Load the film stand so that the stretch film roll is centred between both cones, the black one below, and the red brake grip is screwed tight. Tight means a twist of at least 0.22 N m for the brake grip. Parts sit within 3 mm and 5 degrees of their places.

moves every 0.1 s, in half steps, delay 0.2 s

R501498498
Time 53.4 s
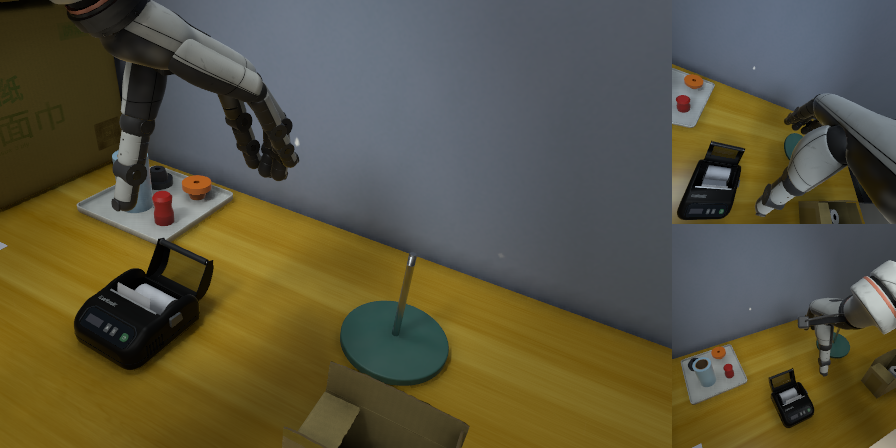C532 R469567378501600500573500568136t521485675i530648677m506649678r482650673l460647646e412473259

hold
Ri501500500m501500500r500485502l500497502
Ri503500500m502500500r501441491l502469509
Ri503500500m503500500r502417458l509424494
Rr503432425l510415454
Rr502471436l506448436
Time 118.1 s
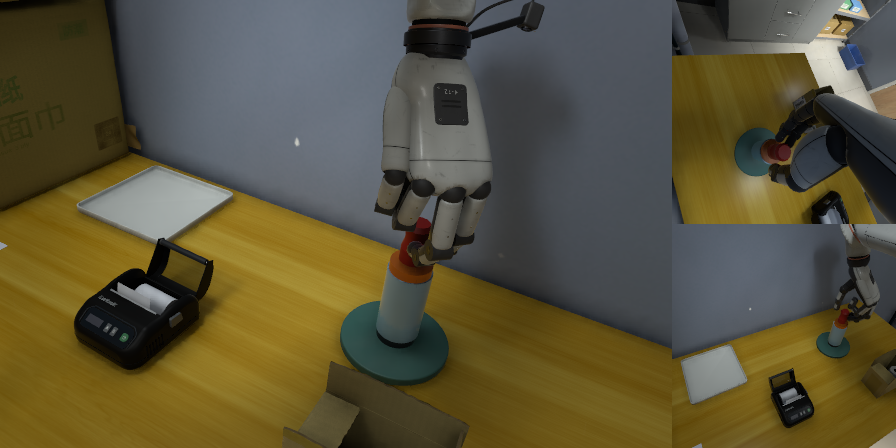C532 R534578379490595530528532409041t521535677i534597678m509598678r486558590l469557582e457496314

R502496504502390497500r500499502l501499501
R501498503502394497500l501499501
R499496502504398498500l501499501
R499496502504404498500
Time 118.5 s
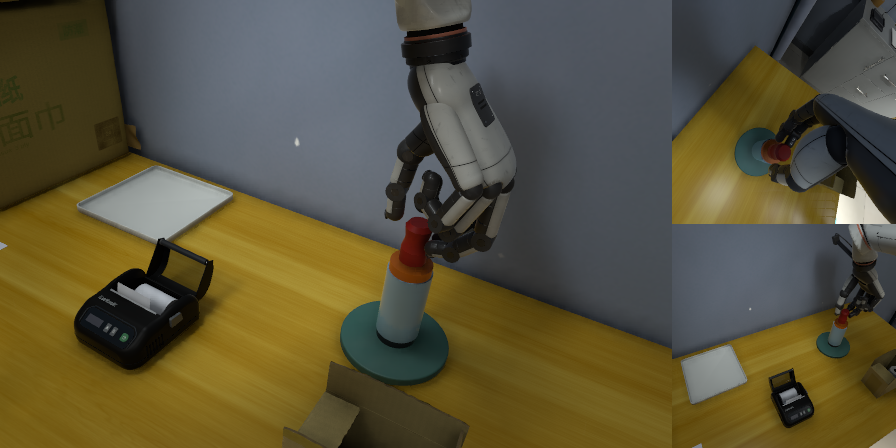C532 R534578379471595512586532460041t521535677i534597678m509598678r486557593l469556583e451489307

R499496502504412498500
R497498501504416498500
R498498499504420498500
R498496499503424499500
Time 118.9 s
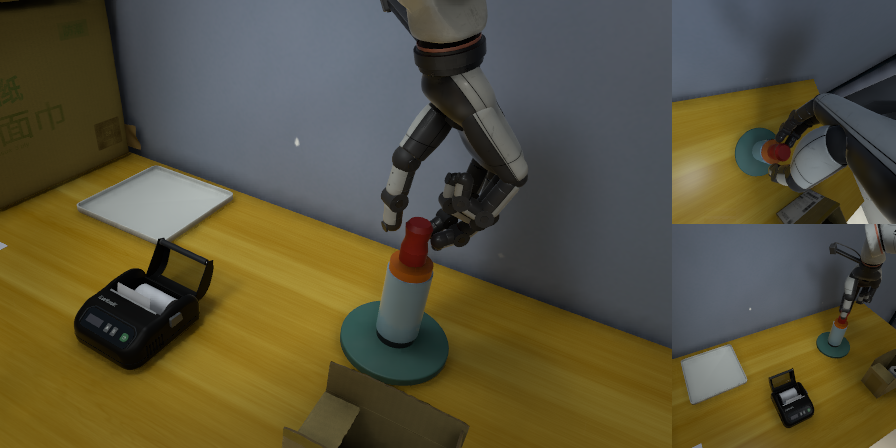C532 R533578379470595490591532526041t521535677i534597678m509598678r486557594l470556584e450486302

R497496501504424500500
R496498500504422500500
R496498500504424500500
R496498500502424501500
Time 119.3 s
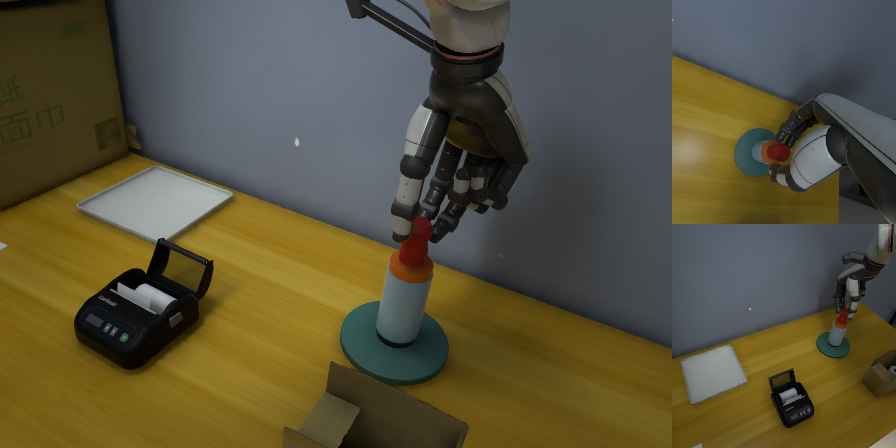C532 R533578378481595475561531573041t521535677i534597678m509598678r486557594l470556584e452486300

R497498498502422501500
R495498497502420501500
R496498495501418503500
R496498495501418503500
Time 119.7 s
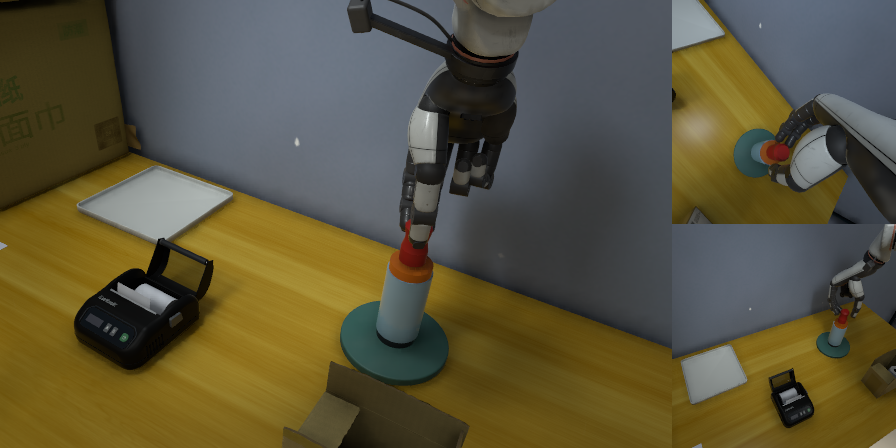C532 R534578378498595469510531595041t521535677i534597678m509598678r486557594l470556584e456489302

R496500495501418503500
R496500495501416503500
R498500496499422502500t500505500i500495500m500496500
R498498496498440503500t500510500i500489500m500490500
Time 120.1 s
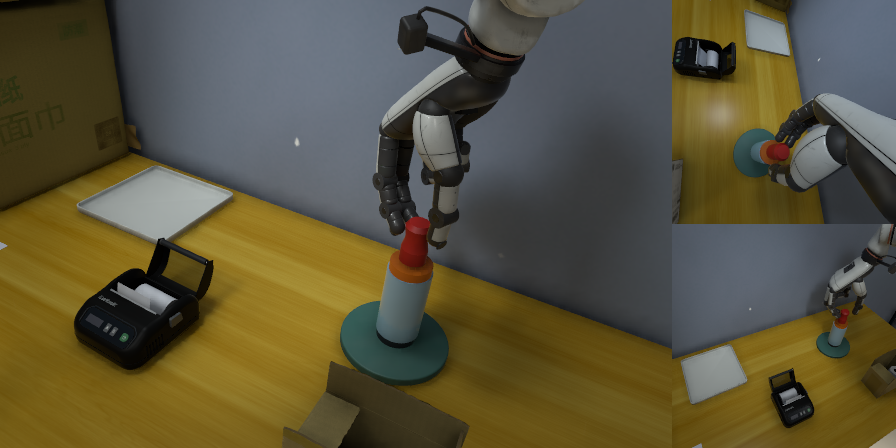C532 R534578378517595474453531582041t521535677i534597678m509598678r486557594l470556584e462494305

R498498496498462503500t500503499i500498499m500498499
R499500497t501509497i499495498m500496498r500500498l500500498
R500500496497496501500t502518494i498491496m499492496r500500496l500500496
R499498497t503528491i498485496m499486495r500500496l501501496
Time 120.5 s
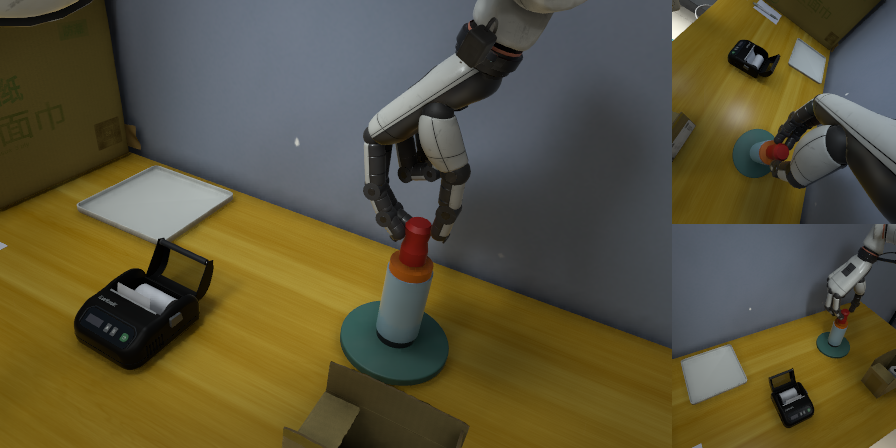C532 R534578378525595483424531557029t521542676i534592678m509593678r486557594l470556584e466499309

Rt503525492r500500496l501501496
R499498497500512500500t503525492i498486496m500486495r500500496l501501497
R500500500500544500500i498485496m500485495r500501496l500501497
R502500501500574500500r500501496l500501497
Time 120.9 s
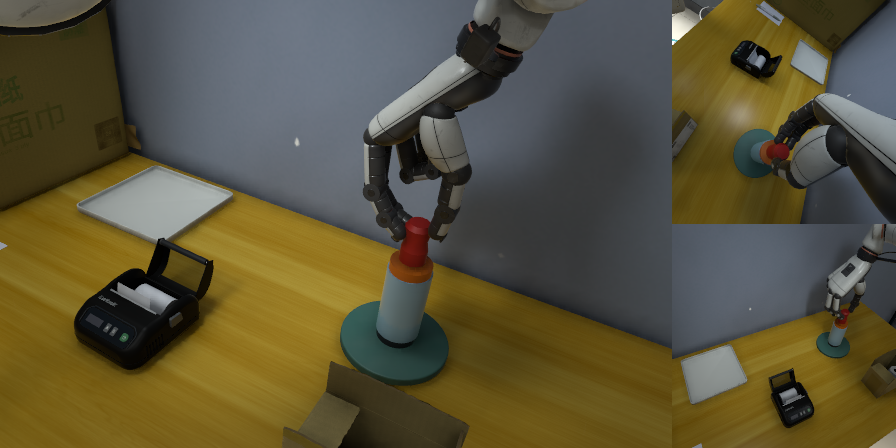C532 R534578378525595482424531557024t521546675i534590678m509592677r486557588l470557579e466500310

R503500499500586500500t503526491r500501496l500501497
R503500499500588500500
R503502499500588500500r500501497l500501497
R502502497501584498500
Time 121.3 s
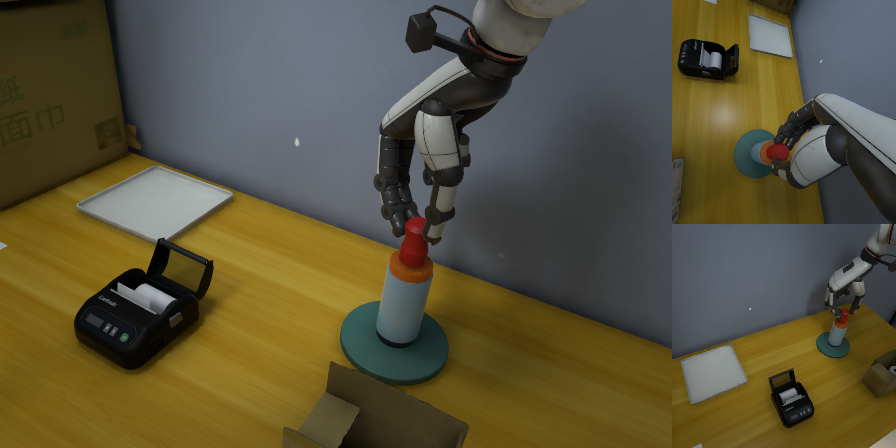C532 R534578378511595471464531588024t521546675i535589678m509591678r486558583l470558575e463496307

R502502497501582498500t504527491r499502498l500501498
R502502497499580497500
R502502497498578499500
R500502496498578499500r500502499
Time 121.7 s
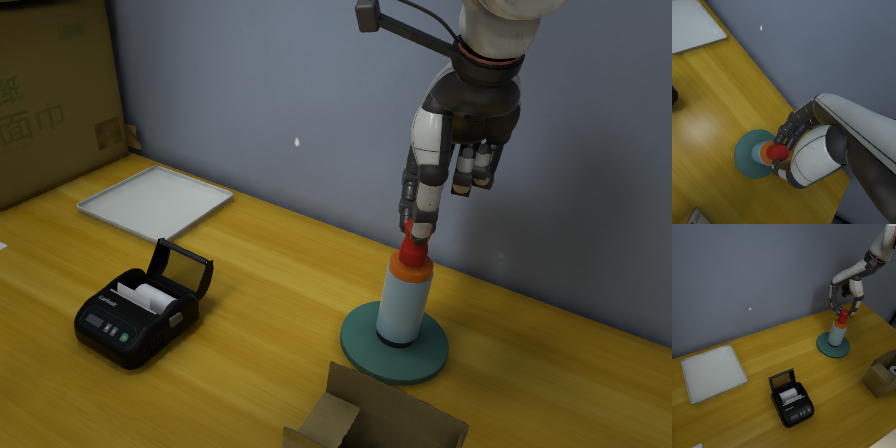C532 R534578378492595470523531592024t521545675i535589678m509591677r486559581l469559572e457490302

R500502496498576499500
R499502497498576499500
R499502497498578499500
R499502497498580499500
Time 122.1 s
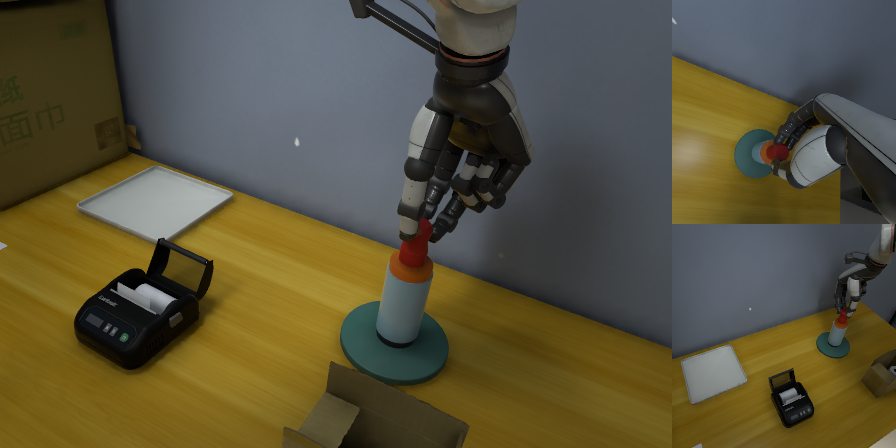C532 R534578378477595480570531565024t521545676i535589678m509591677r486561580l469559572e452486300

R498502496497580501500
R498502496497584501500
R498502496497590501500
R498502496497596501500
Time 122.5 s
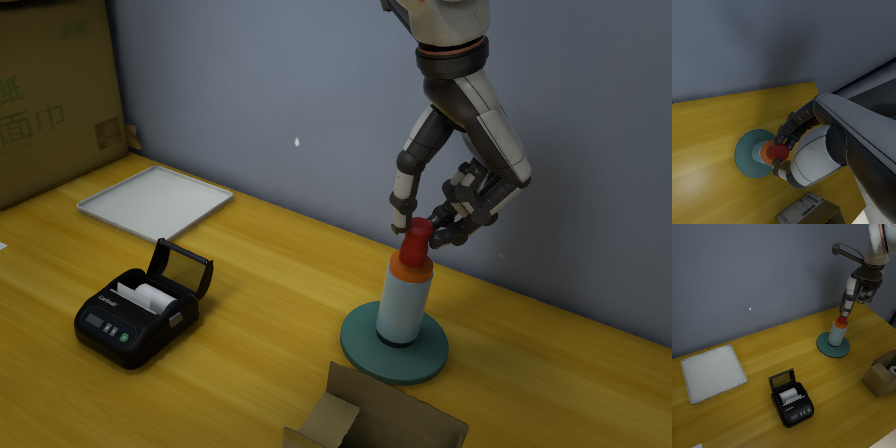C532 R534578379469595497594531514024t521545676i534589678m509591677r486561580l469559572e449485301

R498502496498604503500
R495502497498610503500
R495502497498612503500
R494502499498612503500
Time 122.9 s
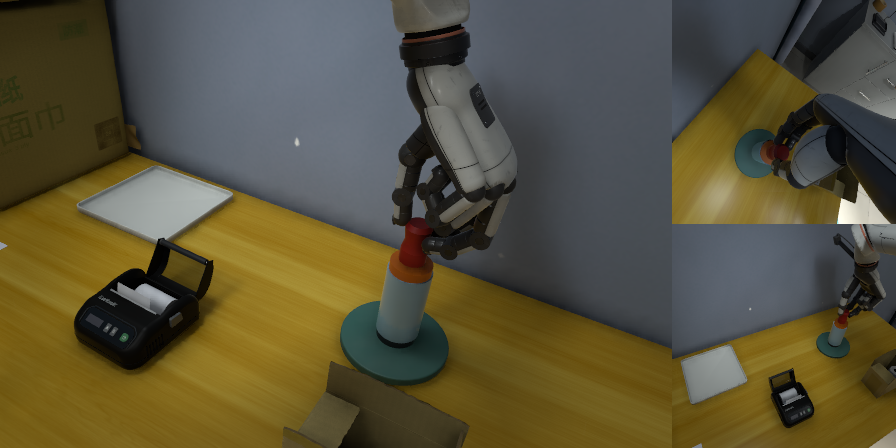C532 R534578379475595519578531446024t520545676i534588678m509591677r486561580l469559572e450488305

R494502499498612503500
R496502500501612503500
R496502500501612503500t506527491i497487495m499486494
R497502501501608503500
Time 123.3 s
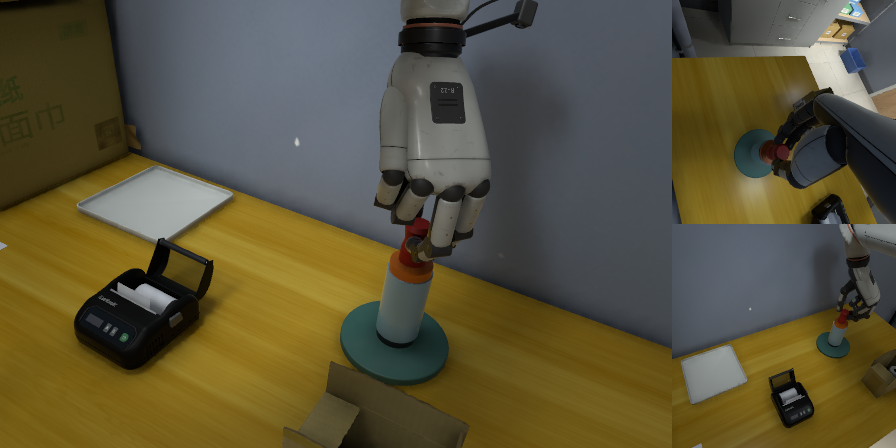C532 R534578378498595530510530405023t520545676i534589678m509591678r486561580l469559572e456495313

R499502502501600503500
R500502500503584502500t503515496i499492498m500492497
R501502498503560502500t500501500i500498500m500499500
R503502499502534501500t500498500i501500500m501500500
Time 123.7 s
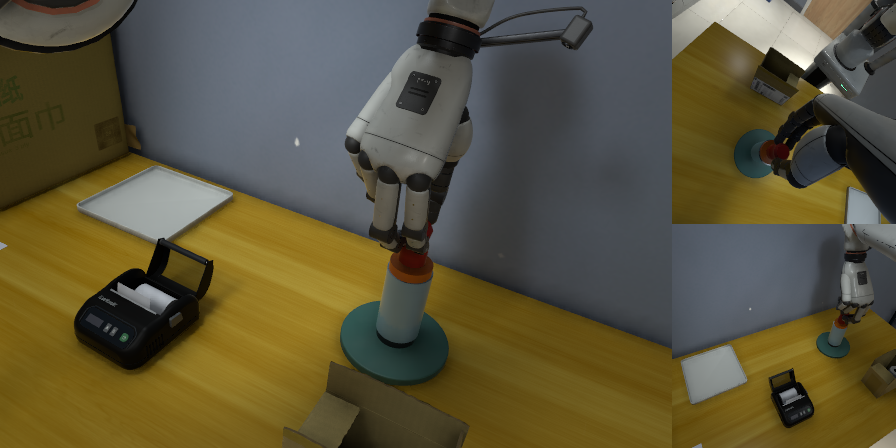C532 R534578378520595523440530426024t521546675i534590678m508592678r486561580l469559572e464504318

R503502499502514501500t500498500i500501500m500501500
Rt501498500i500501500m500501500
Rt500497500i499502500m500502500
Ri500502500m500502500
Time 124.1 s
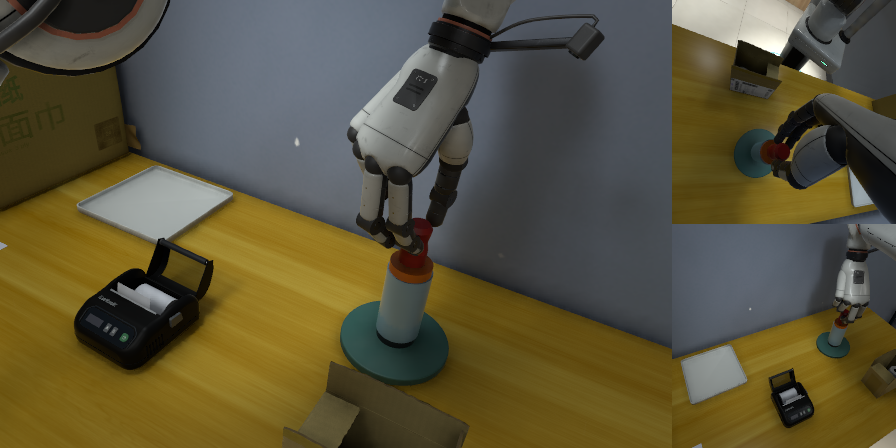C532 R535578378524595518425530442028t520544676i535592678m509594678r486561580l469559572e466506318

R499498497501480498500t500495500i500505499m500504499r500499502l500499502
R502498497501438498500t501495501i500505500m500505500r500500505
R502496497501406498500i499503500r500497508l501497507
R502498497500394500500t501497500m500499500r500499504l501499504
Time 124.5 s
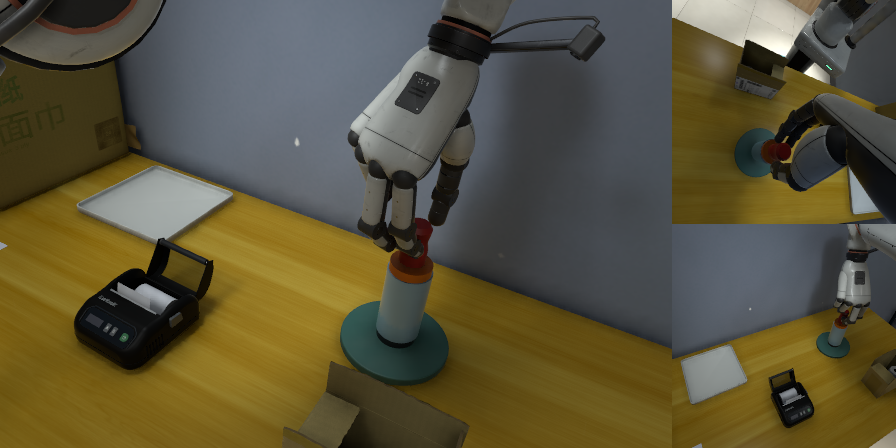C532 R535578378522595522433531433036t520539676i534596678m509598677r486561581l469559573e466506318

R501498498500390500500t501499500m500498500r500496506l501498507
R503498499499390497500r500497505l501499506
R502496501499390497500
R503496502499390497500r500500503
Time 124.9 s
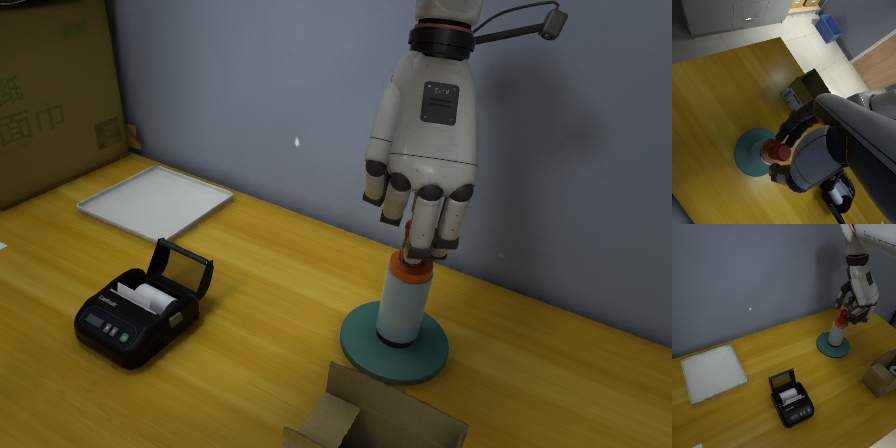C532 R535578379499595532502532405041t521536676i533598678m509598678r486557589l469556581e460499315

R503496502501390498500r500501502l500500501
R501498503501390498500
R501496503502392497500
R500496504504396498500
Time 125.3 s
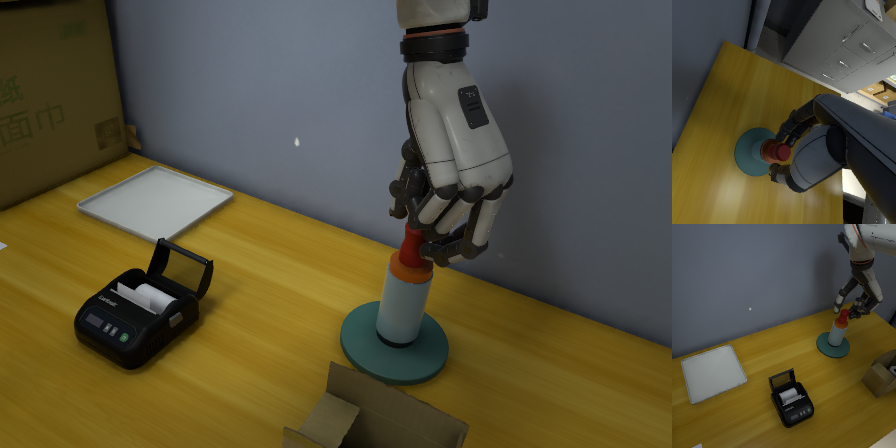C532 R534578379475595520572532438041t521536676i533598678m509598678r486556593l470556584e453491309

R498496503504400498500
R499498502504410498500
R497496501504418498500
R497496501504422498500
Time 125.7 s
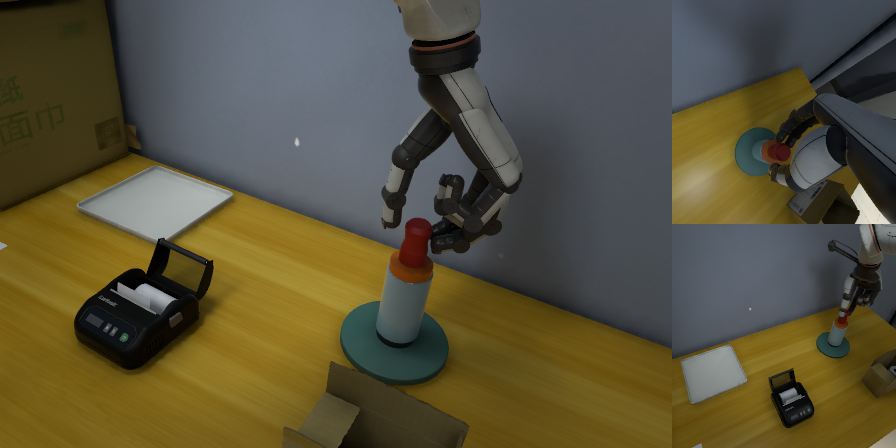C532 R533578379468595496594532507041t521536676i533598678m509598678r486557594l470556584e450486303

R497498501504422500500t500499500
R497498501504424500500
R497498498504424500500
R496496500504424500500
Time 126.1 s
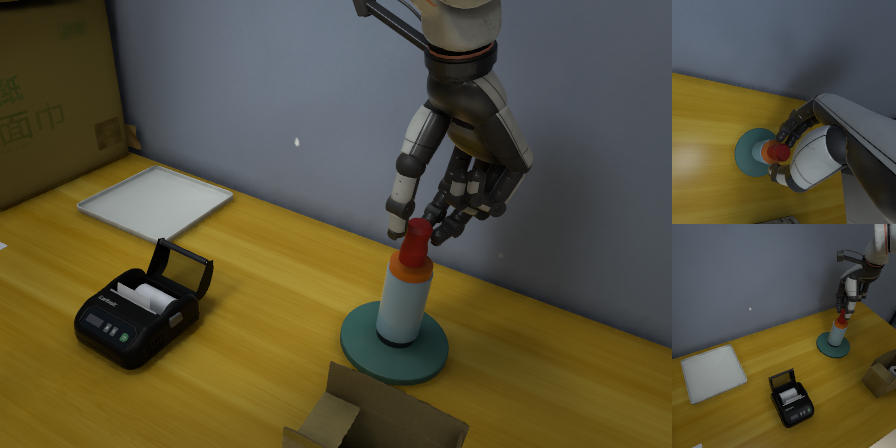C532 R533578379476595479574532560041t521535676i533598678m509598678r486557594l470556584e451486301

R496498500502424501500
R495498497502424501500
R495498497503422502500
R495498497502420504500
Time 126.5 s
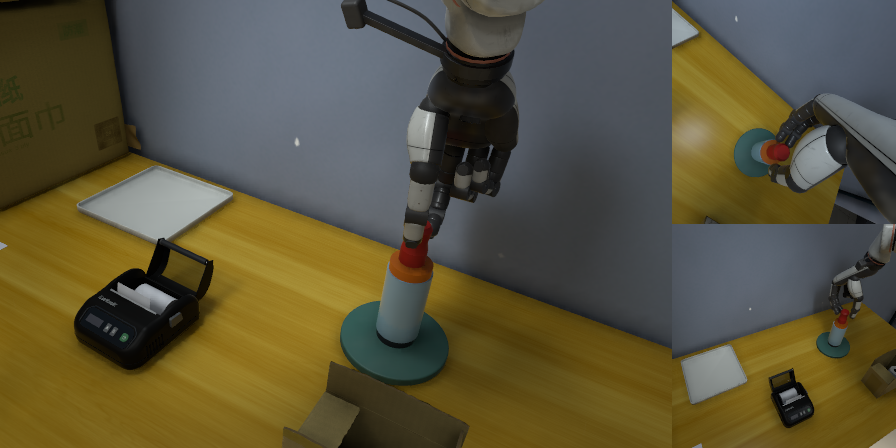C532 R534578378492595469528532591042t521535676i533598678m509598678r486557594l470556584e455488301

R495500497501416503500
R498500496499416502500
R496498495499416502500
R496498495501420503500t500502500i500498500m500498500
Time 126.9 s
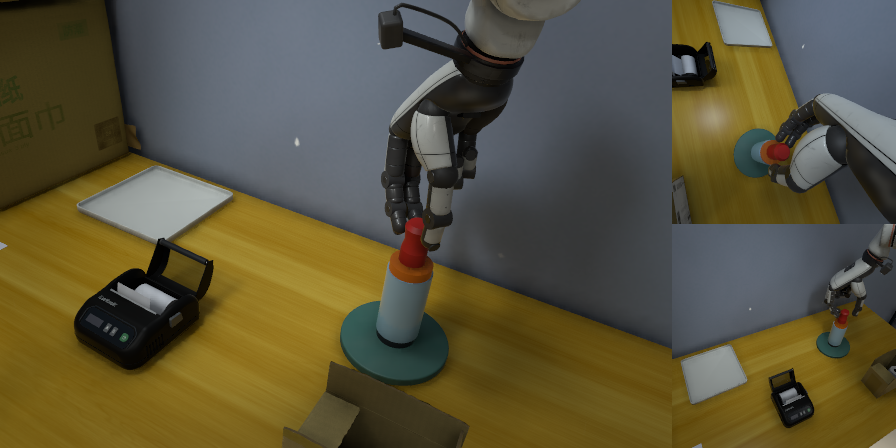C532 R534578378511595471470531590042t521535676i533598678m509598678r486557594l470556584e460492304

R498498496501436503500t500508500i500492500m500493500
R498500496498456503500t500512500i500488500m500489500
R497500498496476502500t500502500i500499500m500499500
Rt501506498i499498498m500498498r500501498l501500498
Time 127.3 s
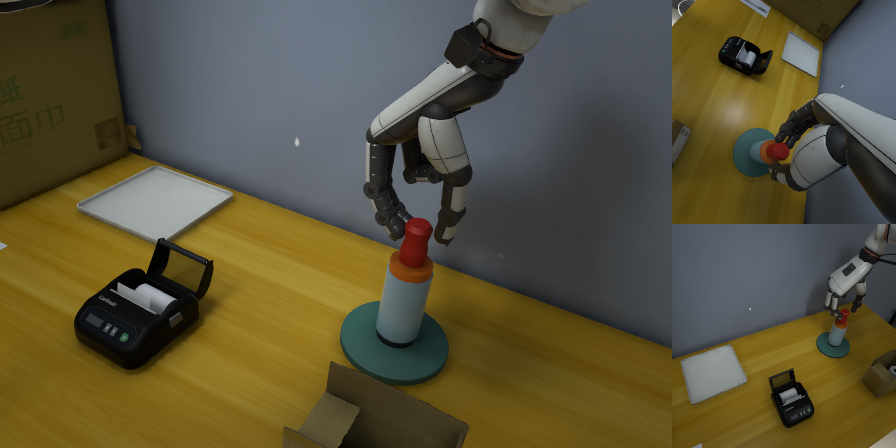C532 R534578378525595481428531562033t521540677i534593678m509594678r486557594l470556584e465498308

Rt502517494i498493497m500494496r500500496l501501496
Rt503526491i498487496m500489495r500500496
R499498497500504500500t502523492r500500496l501501496
R500498500500534500500t502524492i498485496m500486495r500500496l501501497
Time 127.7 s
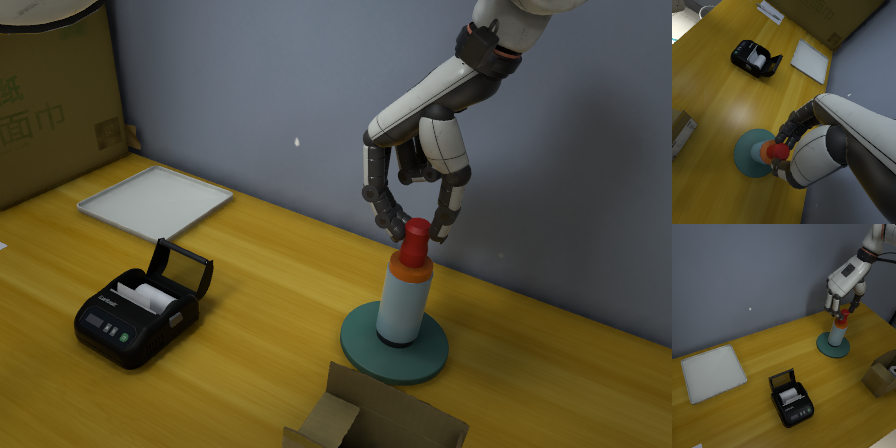C532 R534578378525595482424531557025t522545675i533592677m509592677r486557591l470556581e466500310

R500500500500568500500r500500496l500501497
R502500501500584500500r499501496l500501497
R503500499500586500500t504525491i498487496m499486495r499501496l500501497
R503500499501586498500
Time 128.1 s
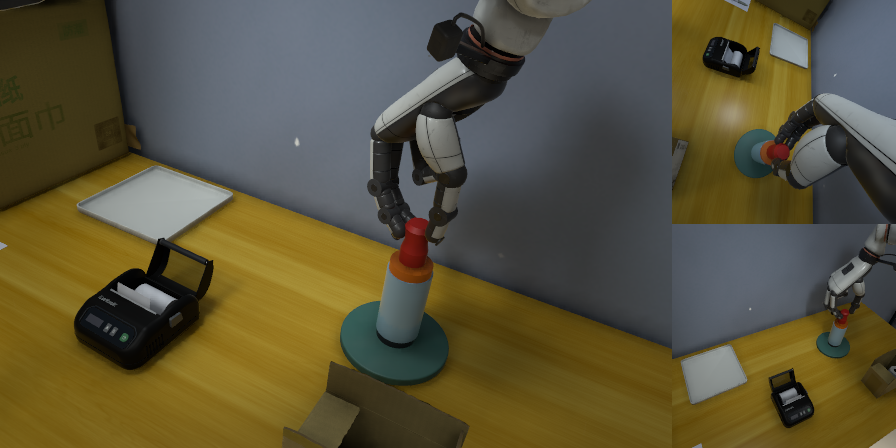C532 R534578378517595474447531579024t520546675i533590678m509592677r486557586l470558577e465498308

R503500499501584498500r500501497l500501497
R504500498501584498500
R504500498501580498500
R502500497499578497500r500502498l500500499
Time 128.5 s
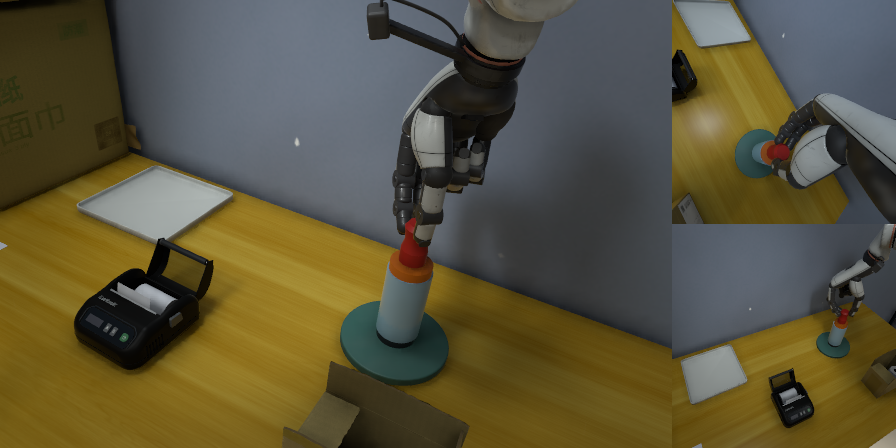C532 R534578378497595469505531595024t521545675i533590677m508592677r486558582l469559574e459491303

R502500497499576497500
R502502497498576499500
R502502497498576499500r499502499
R500502496498576499500
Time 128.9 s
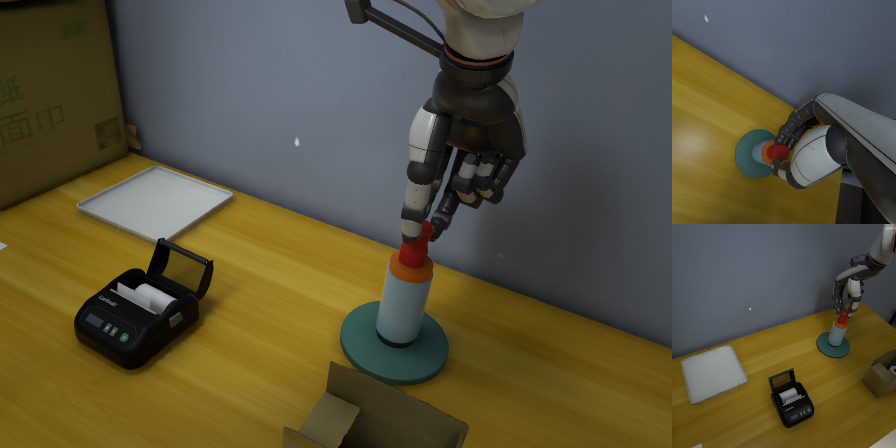C532 R534578378481595476557531576024t521545675i533590677m508591677r486560580l469559572e454487300

R500502496498578499500
R499502497496580500500
R499502497496584500500
R498502496497588501500
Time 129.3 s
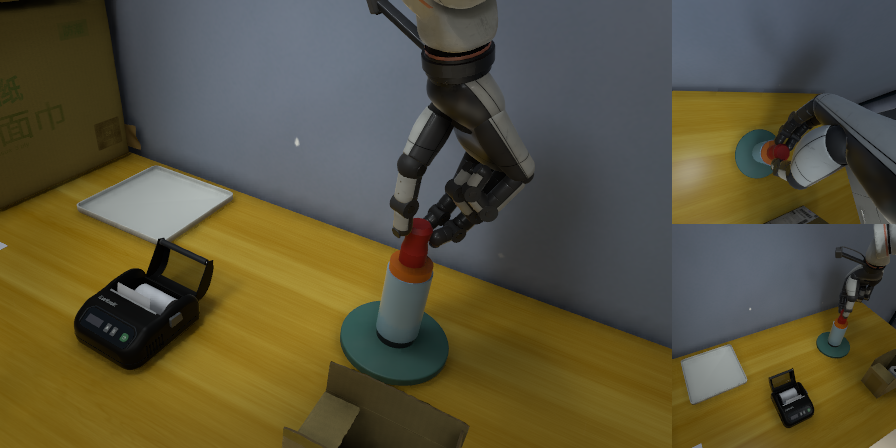C532 R534578379471595491589531532024t521545675i533590677m508591677r485561579l469559572e450485300

R499502495497594501500
R498502496497600501500
R496502495496608502500
R496502495498612503500
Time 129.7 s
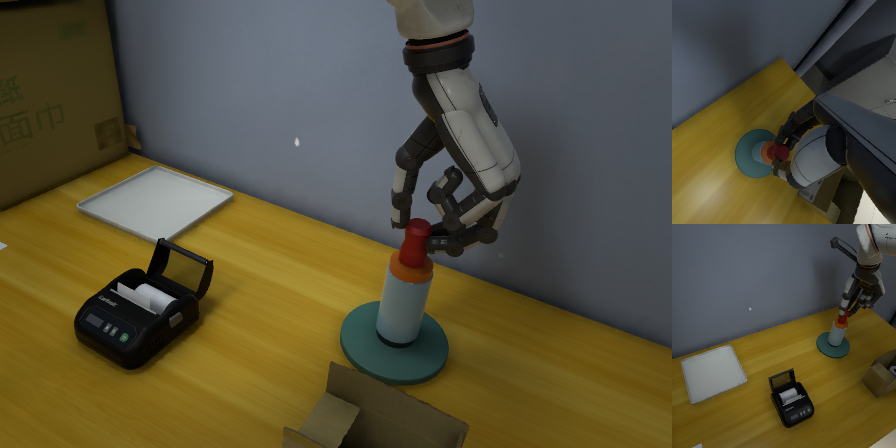C532 R534578379472595511590531468024t520545675i533589677m508591677r485561579l469559572e449486303

R495502497498612503500
R495502497498612503500
R494502499500610504500
R494502499501610503500
